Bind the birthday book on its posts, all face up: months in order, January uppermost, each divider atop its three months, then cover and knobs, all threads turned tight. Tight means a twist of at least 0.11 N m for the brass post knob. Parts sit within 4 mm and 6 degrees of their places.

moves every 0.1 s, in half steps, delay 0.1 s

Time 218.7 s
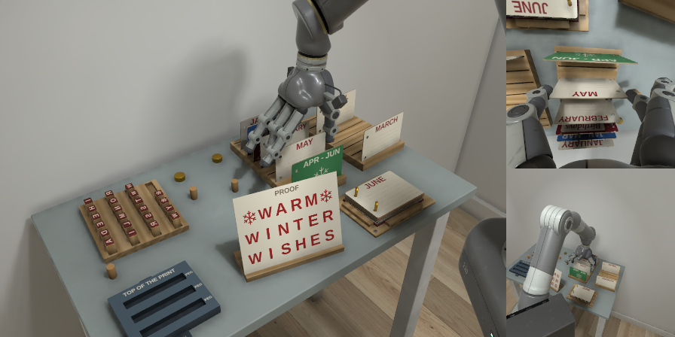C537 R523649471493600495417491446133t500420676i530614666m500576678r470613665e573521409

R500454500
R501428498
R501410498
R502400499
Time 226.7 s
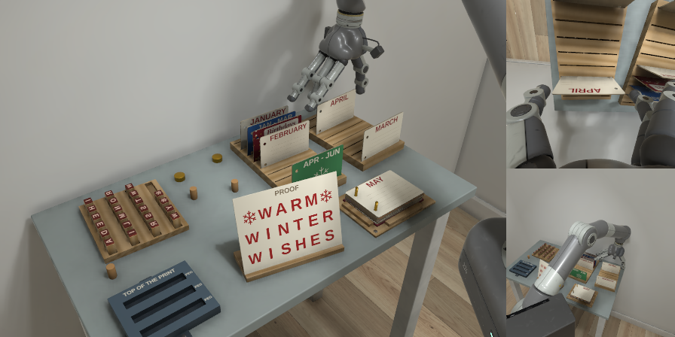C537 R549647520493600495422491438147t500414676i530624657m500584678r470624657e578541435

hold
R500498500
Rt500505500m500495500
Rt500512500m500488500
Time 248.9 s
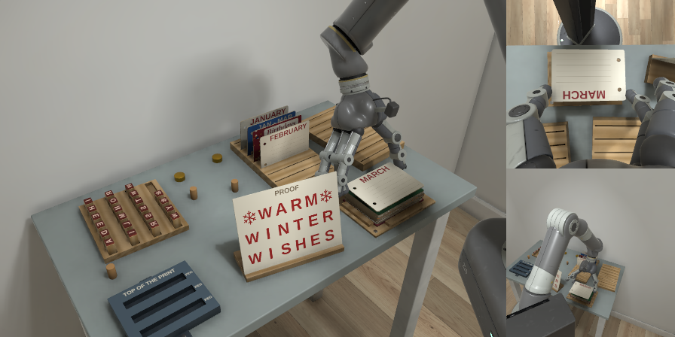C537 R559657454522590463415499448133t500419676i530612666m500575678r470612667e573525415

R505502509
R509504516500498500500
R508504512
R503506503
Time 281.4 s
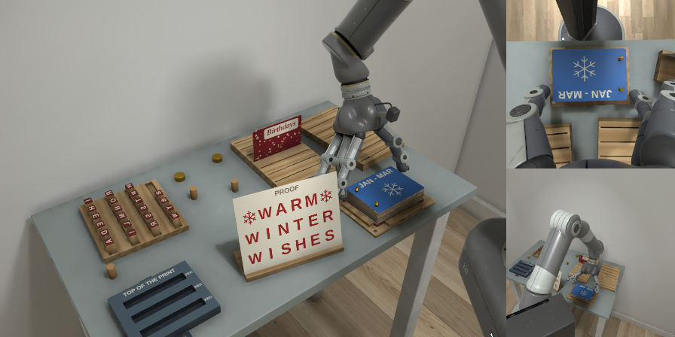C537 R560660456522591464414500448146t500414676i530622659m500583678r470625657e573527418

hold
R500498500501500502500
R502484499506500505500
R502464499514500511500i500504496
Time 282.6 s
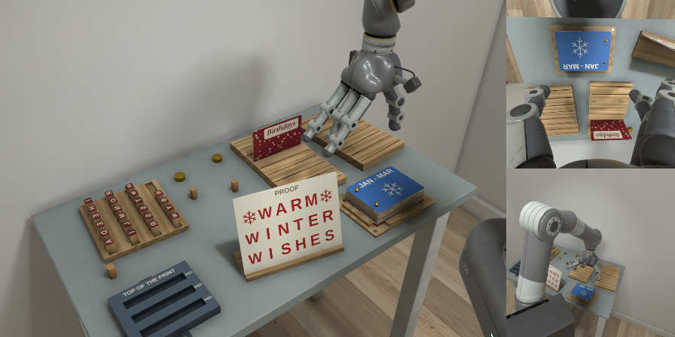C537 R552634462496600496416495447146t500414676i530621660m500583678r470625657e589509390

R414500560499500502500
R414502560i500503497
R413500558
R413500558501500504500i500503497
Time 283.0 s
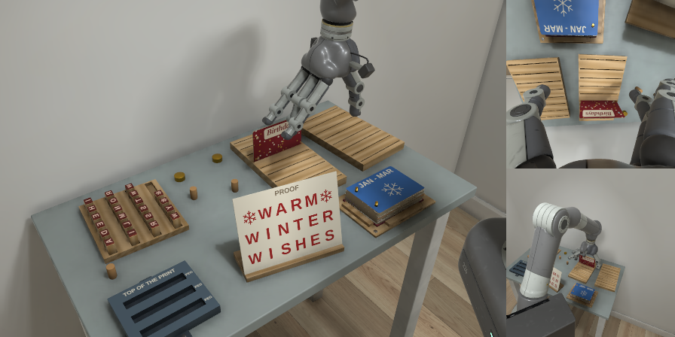C537 R533633475495600496416493446146t500414676i530619662m500583678r470625657e580515401

R415502557499500504500i500503497
R421504555i500503497
R440520543i500503497
R465532529i500503497
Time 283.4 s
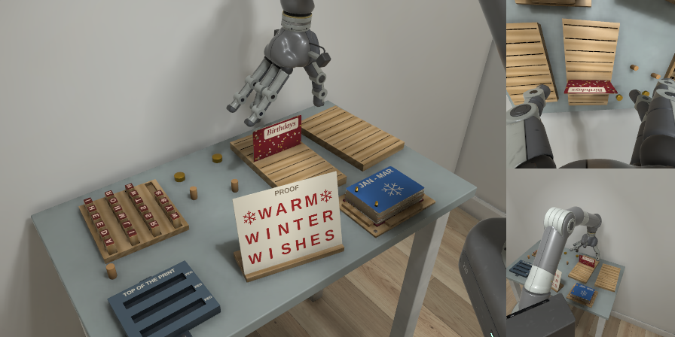C537 R515634487493600495416492447146t500414676i530617663m500583678r470625657e570525413

R486526517i500504496
R496512507
R499506502i500506495
R500504500
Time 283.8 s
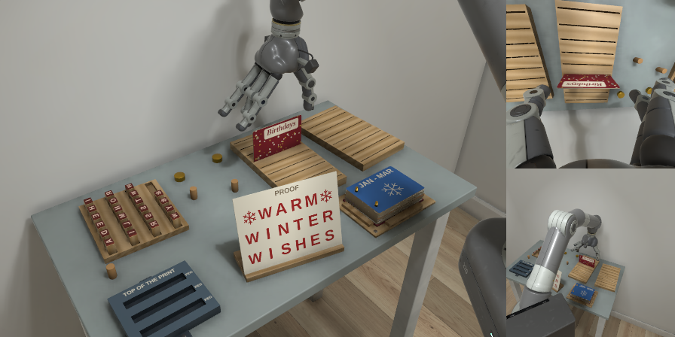C537 R511639490493600495416492446146t500414676i530615665m500583678r470625657e566530418

hold
Ri500505496
Ri500505496
Ri500505496
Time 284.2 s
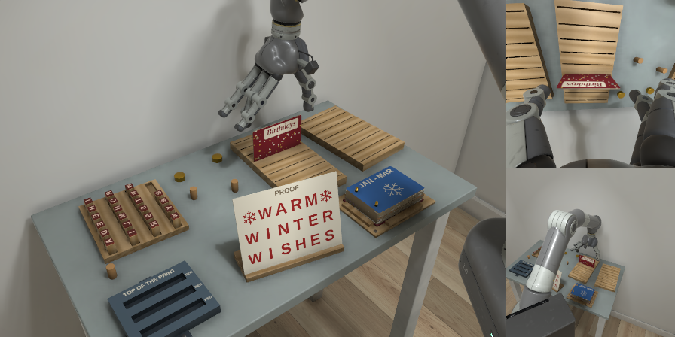C537 R511639490493600495416491447146t500414676i530619662m500583678r470625657e566531418

R500504500i500504496
R500518500
R498534501500498500500
R498540501
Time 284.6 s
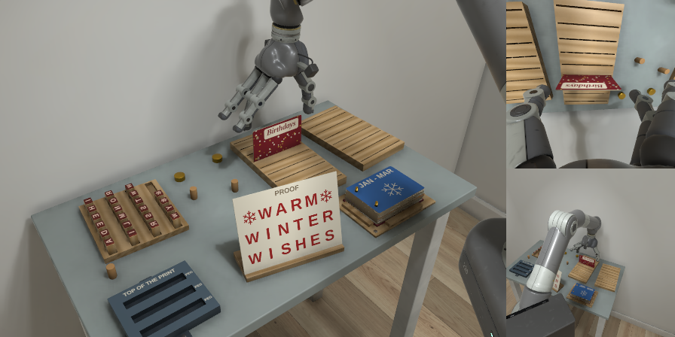C537 R511642490493600495416491446146t500414676i530624658m500583678r470625657e566531418

R498538501
R500524500
R500508500501500502500
hold
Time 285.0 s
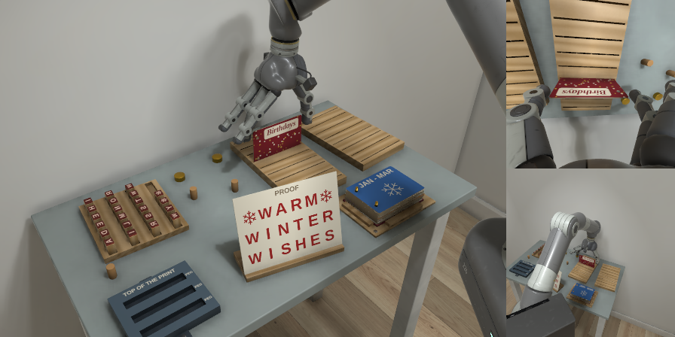C537 R511649491493600495416491446146t500414676i530624657m500583678r470625657e564534421

Rt500505500m500496500
Rt500513500m500488500
Rm500488500
Rt500500501m500499501
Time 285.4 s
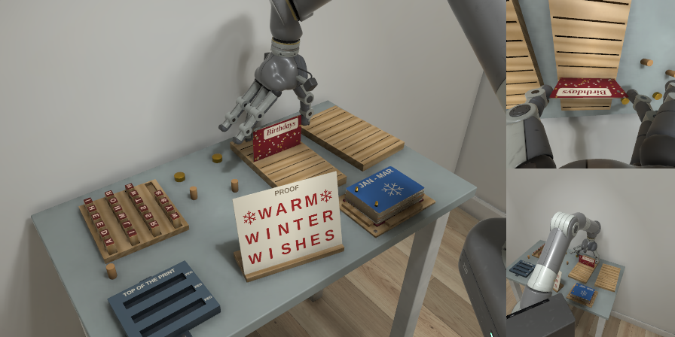C537 R511649490492600495416491446133t500421676i530624657m500577678r470625657e564534421

Ri500495504m500498502r500497502
Rt500502501i500494505m500494502r500495504
Ri500494505m500495501r500495504
Ri500494504r500492506
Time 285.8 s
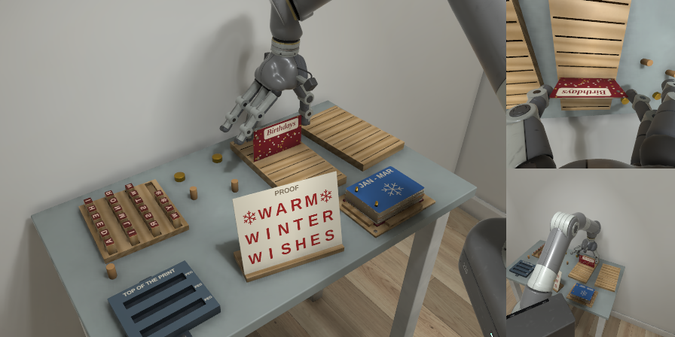C537 R511649490492600495416491446133t500420676i530620661m500576679r470621660e564534421

Ri500494505m500496500r500492506
R500496500i500495504
R500476500i500496503
R500450500
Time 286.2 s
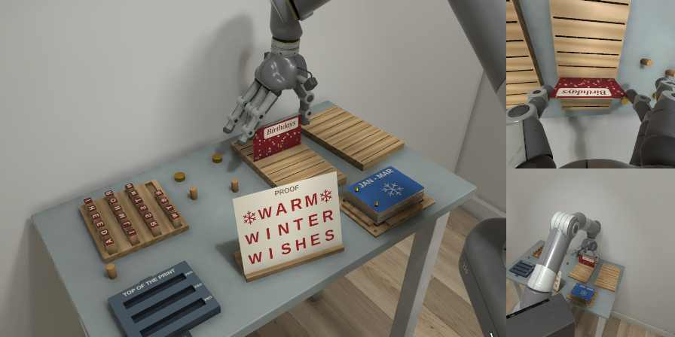C537 R511648490492600495416491446133t500420676i530613666m500576678r470613666e565534421

R500424500
R501408498
R503398497
R512402490497500497500
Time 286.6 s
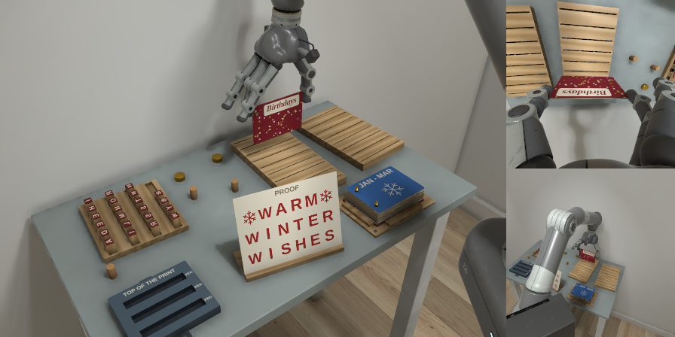C537 R511630490492600496416491446133t500420676i530611667m500576678r470613666e567529416

R535438471492498494500
R562478448489498491500
R577504435486498489500
R579514430484498490500
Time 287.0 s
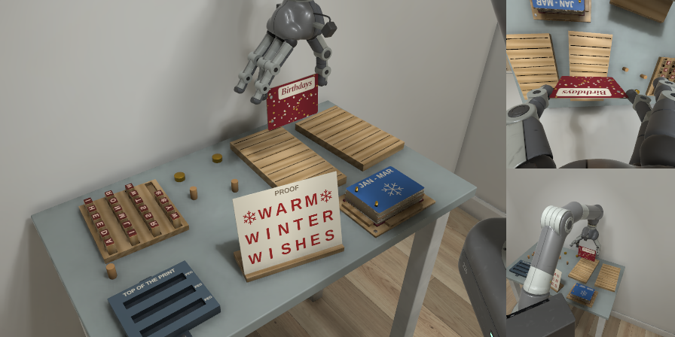C537 R521619482496599490417492445133t500420676i530611667m500576678r470613666e572522410

R579522430484498488500
R580522432484498488500
R581520430484500488500
R581520430484500488500
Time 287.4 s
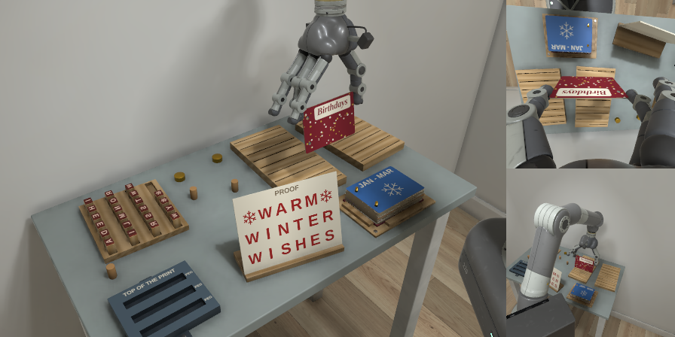C537 R538623467504598480417492445133t500420676i530611667m500576678r470613666e579516403

R579522430484498488500
R579522430484498488500
R580522432486498488500
R578526433486498488500
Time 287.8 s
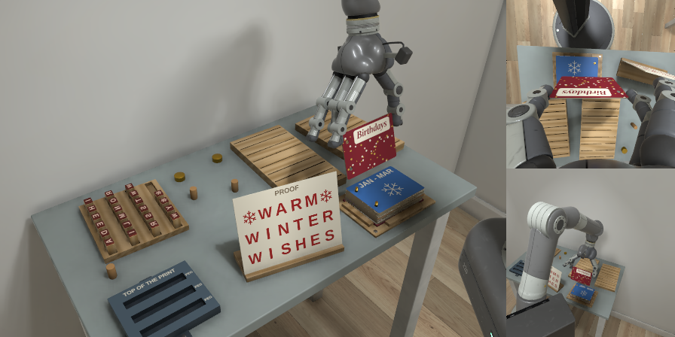C537 R555627451511595470417492445133t500420676i530611667m500576678r470613666e584512396

R566544442486498489500
R551562455489498491500
R527566479
R502558501
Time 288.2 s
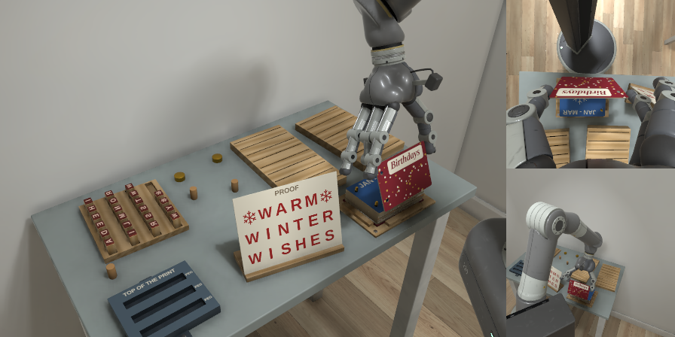C537 R569638440518591462417493444133t500420676i530611667m500576678r470612666e586512395

R485540519499502498500
R476526532
R476522537502504499500
R477528534504504499500
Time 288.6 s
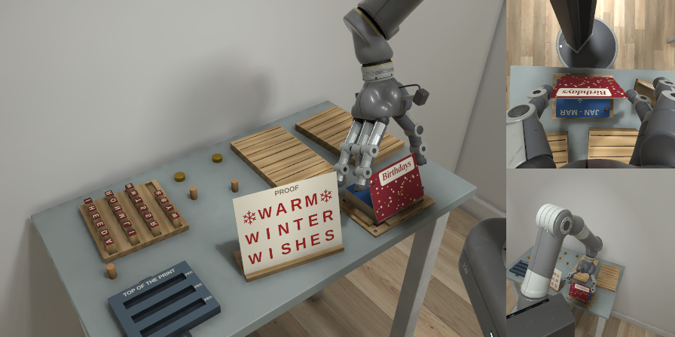C537 R565646445519590461416494445133t500420676i530611667m500576678r470612666e581516404

R478532530503504497500
R479536527503504497500
R480536525503502497500
R484532522503500497500
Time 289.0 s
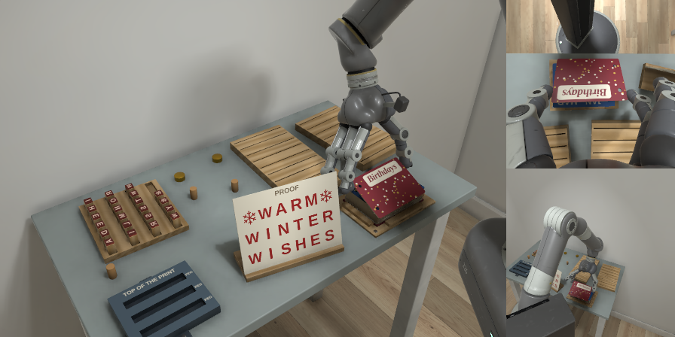C537 R560653452520590462415497448133t500420676i530611667m500576678r470612666e576522411

R489518514503500497500
hold
hold
hold
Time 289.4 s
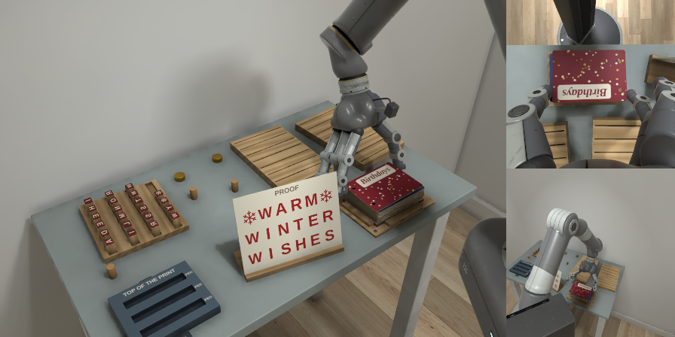C537 R559657454522591464415500448133t500420676i530611667m500576678r470612666e573525415

R509500508501500502500
R515502516499502502500
R512504513
R506506505
